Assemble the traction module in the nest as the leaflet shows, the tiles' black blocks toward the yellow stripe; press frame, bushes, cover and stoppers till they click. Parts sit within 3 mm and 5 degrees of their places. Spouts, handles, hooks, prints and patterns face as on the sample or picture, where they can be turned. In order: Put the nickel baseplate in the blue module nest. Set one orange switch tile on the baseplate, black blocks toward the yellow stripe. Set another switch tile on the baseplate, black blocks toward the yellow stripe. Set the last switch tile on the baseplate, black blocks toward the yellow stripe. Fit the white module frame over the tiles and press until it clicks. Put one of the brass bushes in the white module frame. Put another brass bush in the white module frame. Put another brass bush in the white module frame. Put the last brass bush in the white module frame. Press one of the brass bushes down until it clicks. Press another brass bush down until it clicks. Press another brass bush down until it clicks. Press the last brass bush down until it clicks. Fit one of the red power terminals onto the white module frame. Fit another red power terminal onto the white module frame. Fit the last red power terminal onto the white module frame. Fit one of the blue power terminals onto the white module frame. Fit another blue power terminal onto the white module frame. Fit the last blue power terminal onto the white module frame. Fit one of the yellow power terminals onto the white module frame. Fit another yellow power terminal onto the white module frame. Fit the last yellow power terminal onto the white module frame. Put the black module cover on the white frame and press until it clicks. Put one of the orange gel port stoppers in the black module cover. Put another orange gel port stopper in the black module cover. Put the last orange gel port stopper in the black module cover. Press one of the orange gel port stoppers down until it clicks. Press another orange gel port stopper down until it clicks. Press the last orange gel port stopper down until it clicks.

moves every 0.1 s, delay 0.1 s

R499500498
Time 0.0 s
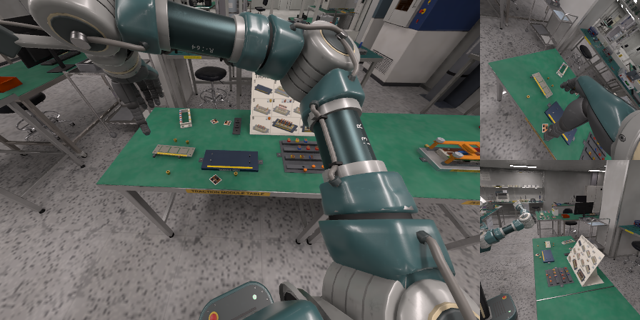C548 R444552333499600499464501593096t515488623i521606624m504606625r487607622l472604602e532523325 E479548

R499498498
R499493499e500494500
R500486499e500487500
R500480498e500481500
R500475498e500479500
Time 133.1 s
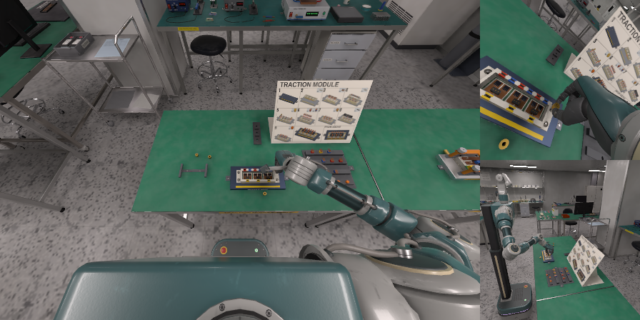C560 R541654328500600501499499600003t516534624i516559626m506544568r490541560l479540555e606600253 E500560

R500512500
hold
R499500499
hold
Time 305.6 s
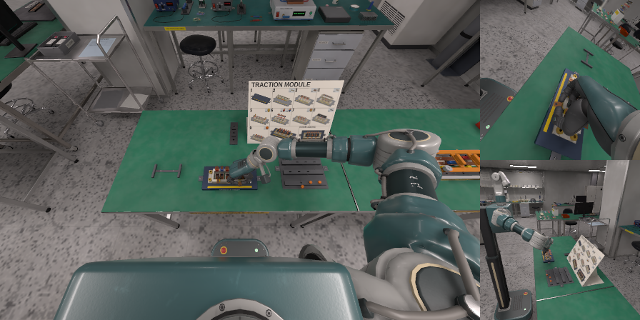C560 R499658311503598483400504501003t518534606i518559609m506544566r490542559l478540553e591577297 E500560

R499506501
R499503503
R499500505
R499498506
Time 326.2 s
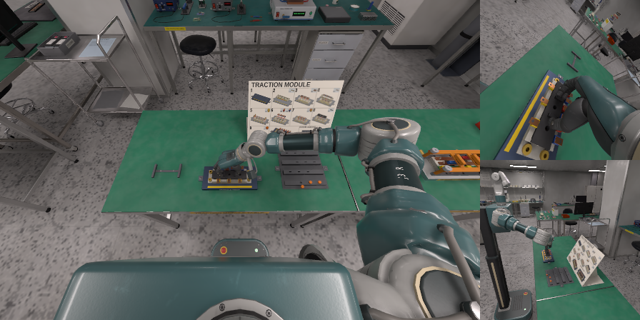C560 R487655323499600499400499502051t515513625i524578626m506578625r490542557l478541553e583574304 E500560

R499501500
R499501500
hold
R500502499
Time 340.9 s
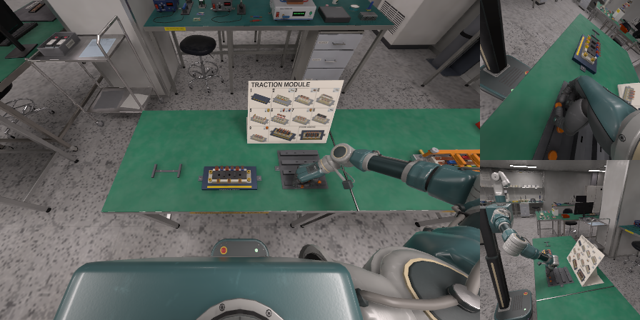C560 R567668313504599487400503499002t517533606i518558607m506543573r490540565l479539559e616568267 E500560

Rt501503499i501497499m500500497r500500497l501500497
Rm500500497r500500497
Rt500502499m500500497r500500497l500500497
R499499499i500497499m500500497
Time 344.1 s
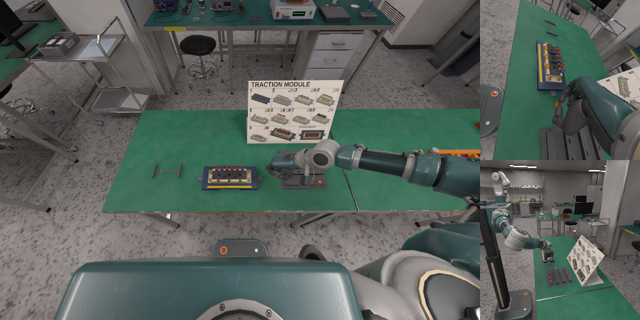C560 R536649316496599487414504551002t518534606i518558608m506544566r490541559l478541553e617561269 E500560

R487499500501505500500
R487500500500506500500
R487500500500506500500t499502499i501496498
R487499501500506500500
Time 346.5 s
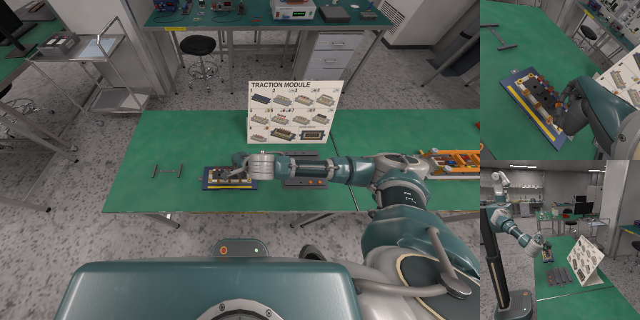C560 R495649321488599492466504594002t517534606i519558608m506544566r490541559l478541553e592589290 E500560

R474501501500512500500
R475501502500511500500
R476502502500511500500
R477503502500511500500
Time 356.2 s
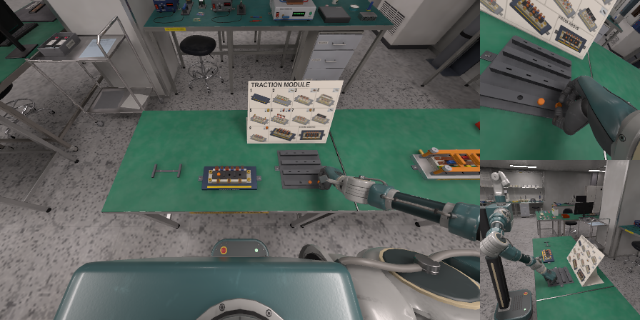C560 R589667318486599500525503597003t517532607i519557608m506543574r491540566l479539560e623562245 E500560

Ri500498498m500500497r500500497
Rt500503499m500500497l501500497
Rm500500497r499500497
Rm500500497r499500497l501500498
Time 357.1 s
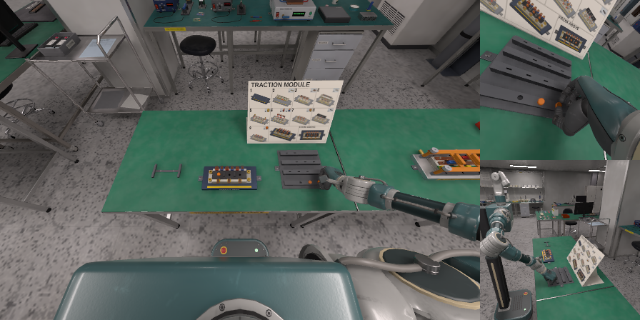C560 R589667318486599500525503597002t518533606i518558608m507544567r490541560l479540554e623562244 E500560

R498480500
R496475499
R488471499
R477470501501499500500
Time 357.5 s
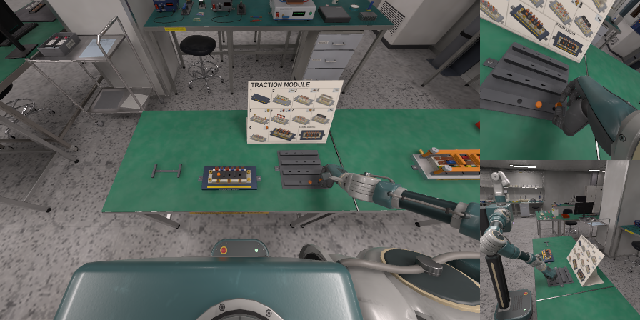C560 R588659318486599500525503597003t518533606i518558608m507544567r490541559l479540554e624557242 E500560

R465475502501497500500
R456482502500496500500
R449490502499496500500
R446495503500496500500e494521526
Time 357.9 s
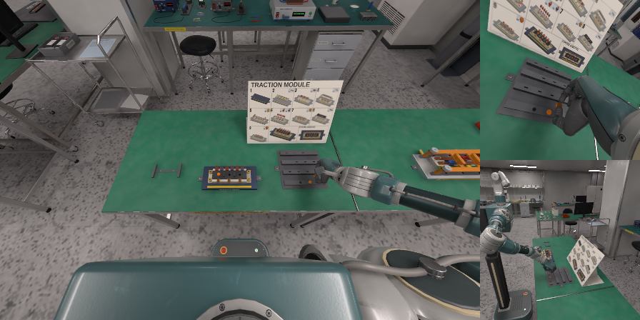C560 R576651319486599500521503598003t518533606i518558608m507544567r490541559l479540554e624557243 E500560

R444498502500496500500e491524532
R443498503500496500500
R442499502500496500500
R443499502500496500500
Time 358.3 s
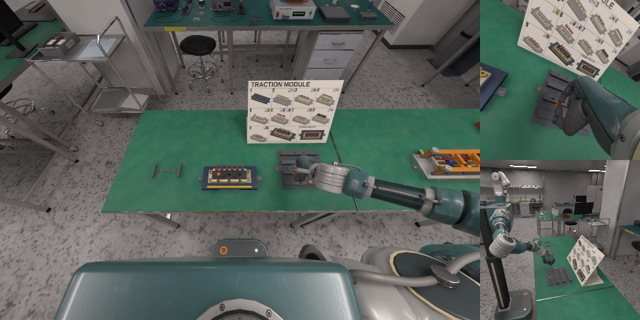C560 R554649320486599499516503599003t518533606i518558608m507544567r490541559l479540554e620567255 E500560

R443500502500495500500
R443500502500495500500
R443499503500496500500e469528537
R444499503500496500500e465525537
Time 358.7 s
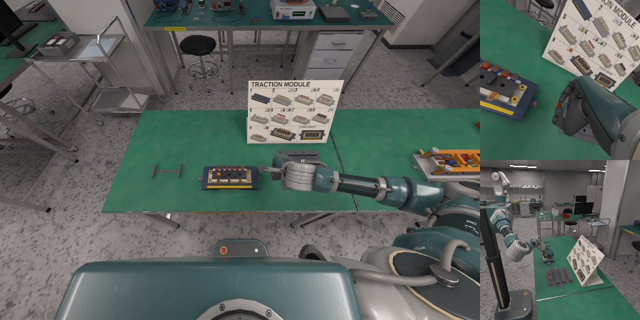C560 R528649321487599498509504600003t518533606i518558608m507544567r490541559l479540554e607584274 E500560

R444499503500496500500e462523535
R445501501500496500500e460523531
R447501501500496500500e460521527
R451503501501496500500e461518523
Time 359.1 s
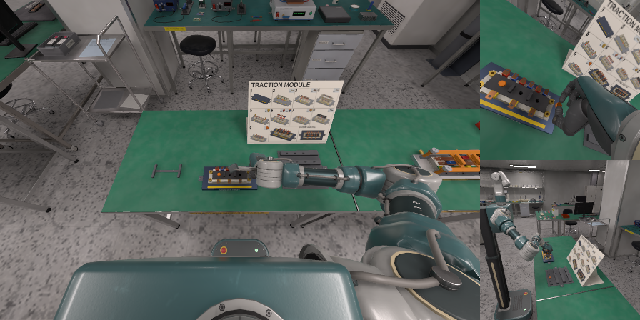C560 R508650322487599497504504600003t518533606i518558608m507544567r490541559l479540554e595592284 E500560

R456507502501497500500e464516518
R463511501500497500500e469514513
R476515500e480511505
R489516499e491508499
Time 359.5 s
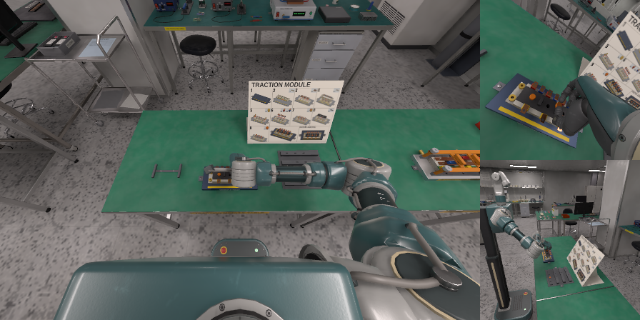C560 R491652323487599496499504600003t518533606i518558608m507544567r490541559l479540554e580599292 E500560

R497512499e498504497
Re501501499
hold
hold
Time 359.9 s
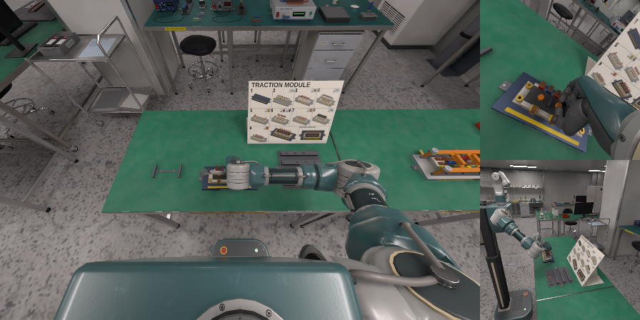C560 R488657323487599496499504600003t518533606i518558608m507544567r490541559l479540554e577601292 E500560

hold
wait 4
R501502500500500501500
R502505501499500502500
R502507500
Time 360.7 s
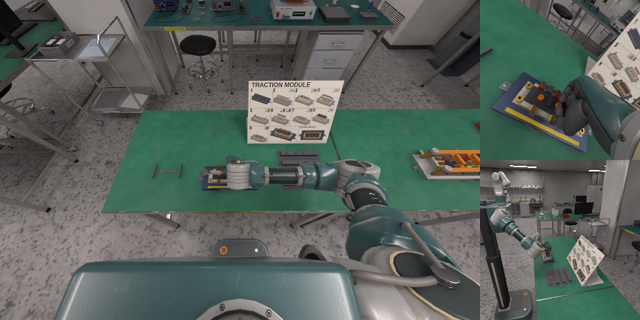C560 R488657323486599496499504600003t518533606i518558608m507544567r490541559l479540554e577601292 E500560

R501506500
R499504499
hold
hold
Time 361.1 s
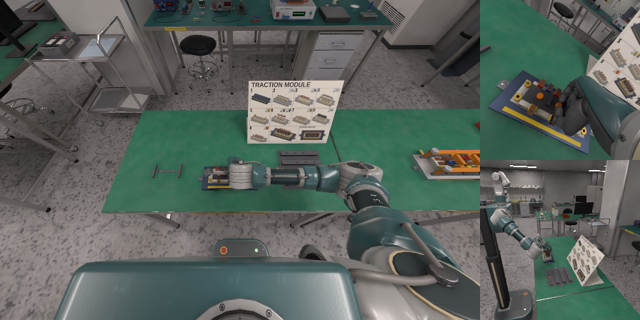C560 R489660323485599495499505600003t518533606i518558608m507544567r490541559l479540554e578601291 E500560

hold
Rt499501499i500498499
Rt501500500i500499500
Rt500499500i500501500
Rt500498500i500502500
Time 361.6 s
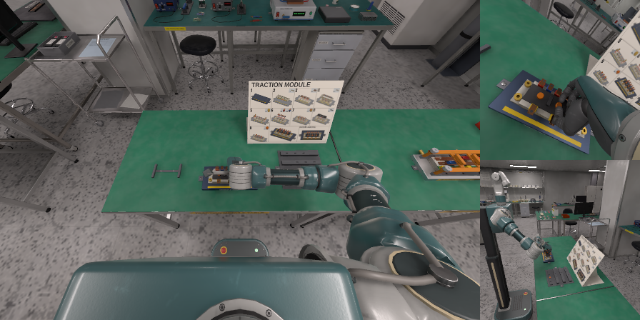C560 R489660323485599495499505600003t518533606i518558608m507544567r490541559l479540554e578601291 E500560

Rt500497500i500503500
Ri499505500m500499503r500500502l500500502
Rm500499505r500500503l500499504
Rm500500505r500500504
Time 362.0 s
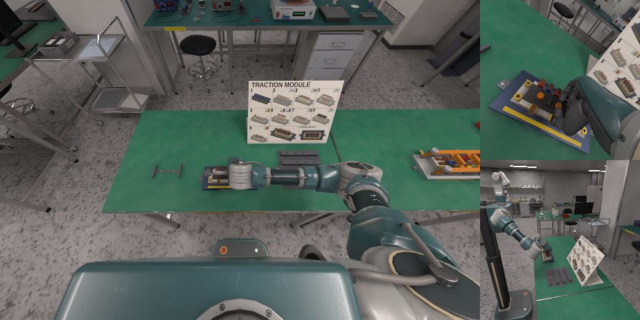C560 R489660323485599495499505600007t518530606i518561608m507544568r490541560l479540555e578601291 E500560

Ri500501500m500500504l501499503
Rr500500502
Rr500500502
hold
hold
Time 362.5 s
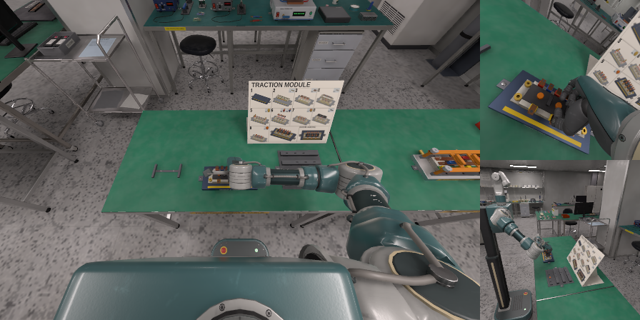C560 R489660323485599495499505600008t518530606i518564608m507543574r490541565l479539559e578601291 E500560

R499491499r500499501
R501483499
R510477498501501500500
R521477497500502499500
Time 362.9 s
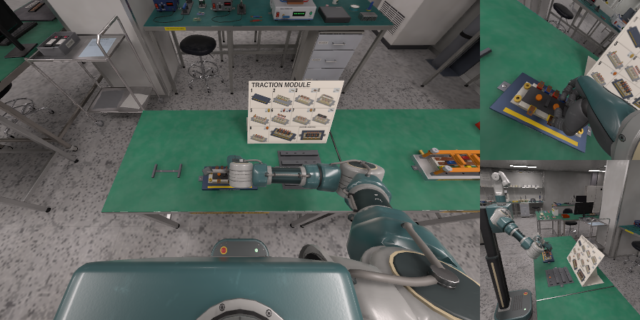C560 R489655323485599495499505600009t518530606i518564608m507543574r490540566l479539559e579600291 E500560

R534483496500503500500e532482490
R544490496500503500500e538479483
R550496495500504499500e543479475
R552498495500504499500e542478470
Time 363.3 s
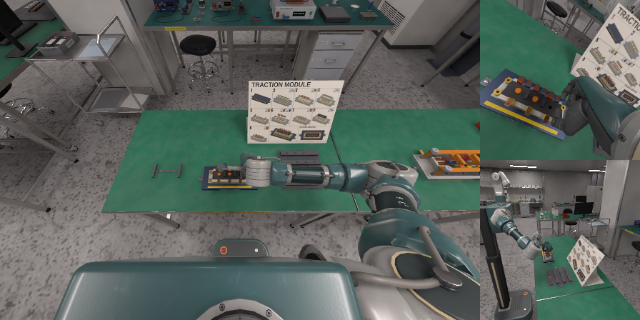C560 R504649322485599496503504600009t518530606i518564608m507543574r490540566l479539559e590594287 E500560

R553500495500505500500e541475467
R554500495500505500500
R554500495500505499500
R554500495500504499500
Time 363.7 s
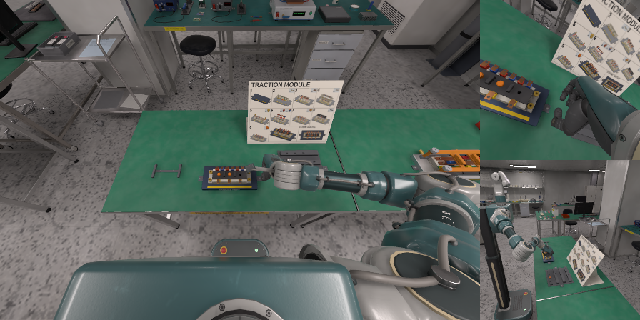C560 R529649320485599497511504599009t518530606i518564608m507543574r490540566l479539559e610582271 E500560

R554500495500504499500
R554500495500505500500
R553500494500505500500
R553501495501505499500
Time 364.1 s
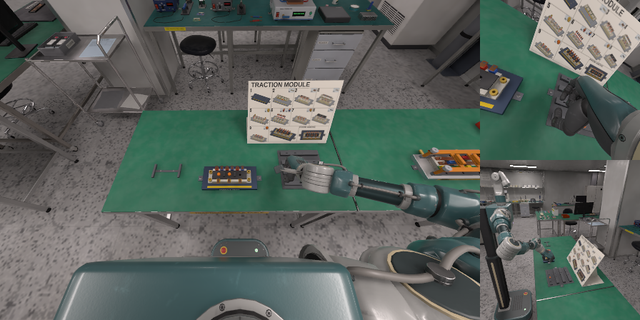C560 R549649319485599498516504599009t518530606i518564608m507543574r490540566l479539559e618572259 E500560

R551503495501504499500
R548505496500504500500
R543509496500504500500
R537515496500503499500
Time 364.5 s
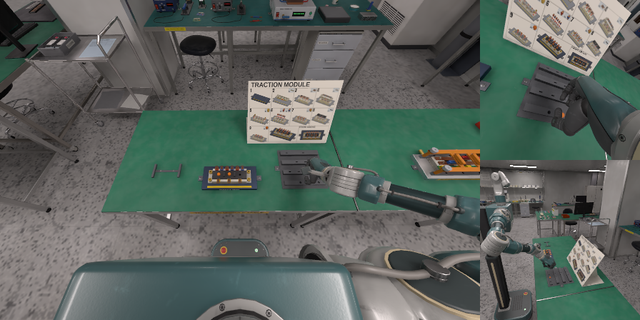C560 R570651318486599500522503598009t518530606i518564608m507543574r490540566l479539559e623561246 E500560

R525522496500502499500
R514525498
R505524499
R500520499
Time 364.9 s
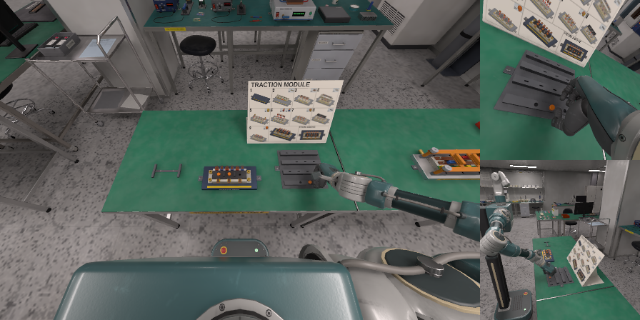C560 R579661317486599500524503597009t518530606i518564608m507543574r490540566l479539559e623561245 E500560

R499512499
hold
hold
hold
hold
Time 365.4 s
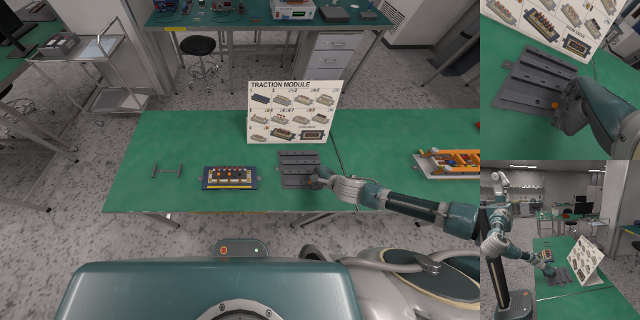C560 R579664317487599500524503597009t518530606i518564608m507543574r490540566l479539559e623563246 E500560

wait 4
R497503501500501500500
R495507502
R496509502e498506507
R498507500e498504506
R499504500e499502503
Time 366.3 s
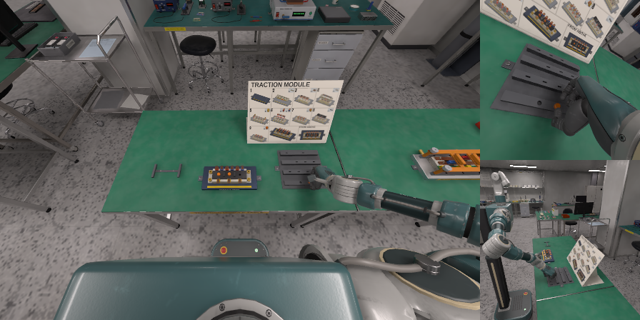C560 R578667318486599500525503597009t518530606i518564608m507543574r490540566l479539559e622565248 E500560

Re500500501
hold
R499499499
Rt499503500i500497500
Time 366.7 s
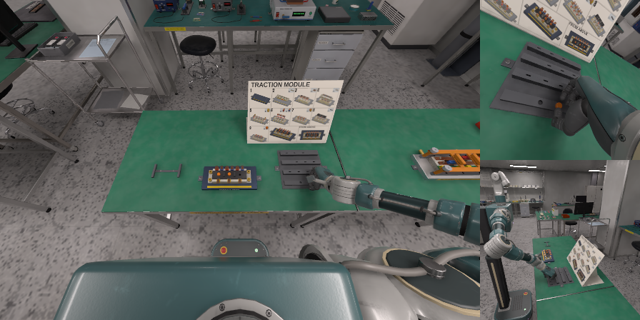C560 R578668318486599500525503597009t518530606i518564608m507543574r490540566l479539559e622565249 E500560

Rt500505500i501495500
hold
Ri500495500
Rt500497500i500495500
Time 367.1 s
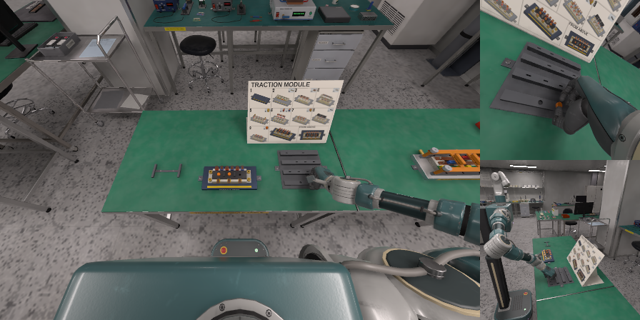C560 R578667318486599500525503597003t518534607i519560608m507543574r490540566l479539559e622565248 E500560

Rt500498499i500499499
Rt500502498i500499498m500500499r500501498l500500499
Ri500499499m500500497r500500497l500500497
Rt500503499i500498499r500500497
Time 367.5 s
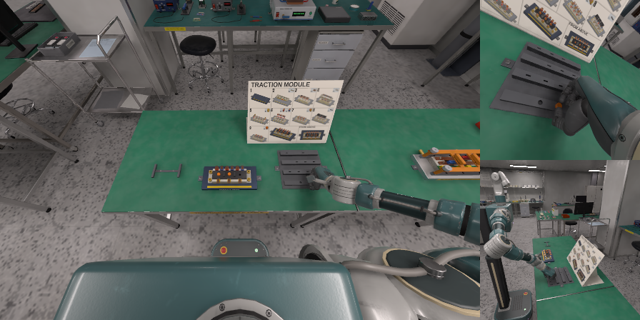C560 R578667318486599500525503597003t518532606i519557607m507543573r490540565l479539559e622565248 E500560

Rm500500497r500500497l501500497
Rt500501499m500500497l500501498
Rr500501498
hold
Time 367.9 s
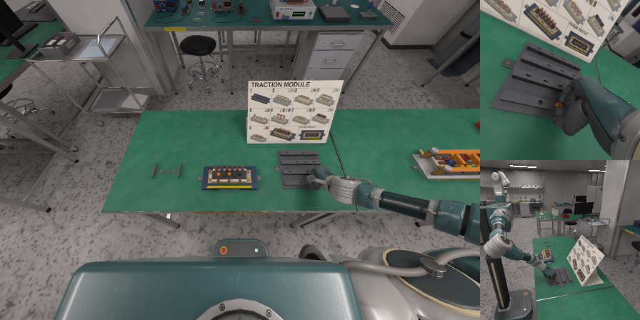C560 R578667318486599500525503597002t518534606i518558607m507543569r490540562l479539555e622565248 E500560

R499499499
R499494499
R499488499
R499480500
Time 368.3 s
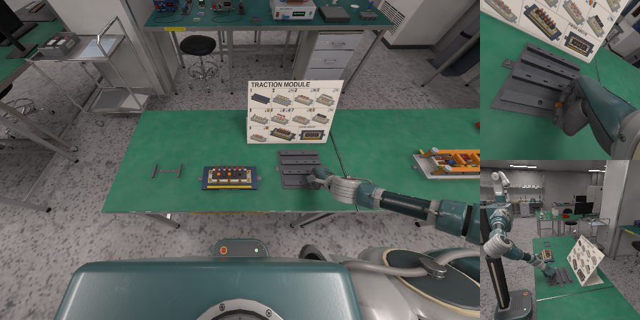C560 R578666318486599500525503597002t518533606i518558607m507543568r490541561l479540555e622565248 E500560

R496474500
R488469500500499500500
R478468500500498500500
R466474502500497500500
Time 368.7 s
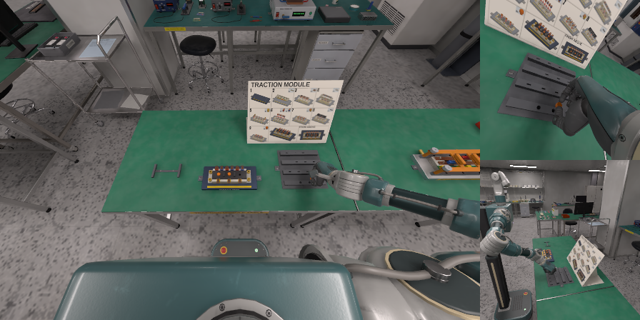C560 R574654318487599500524503597002t518533606i518558607m507543568r490541561l479540555e623560245 E500560

R455483503500496500500
R448491503500495500500
R444496504500494500500
R443499504500494500500e486528534
